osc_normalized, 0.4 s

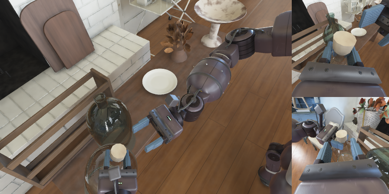R 655 370 353, 30 95 2, 94 -30 19, 54. L 692 447 313, 72 -68 -15, -69 -66 -30, 42. Camera 482 526 839, 42 -44 -79, -78 -62 -6

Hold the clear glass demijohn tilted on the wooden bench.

[0.000, 0.000, 0.000, 0.000, 0.000, 0.000, -0.15, -0.048, -0.043, -0.010, 0.051, -0.059, 0.003, 0.32]
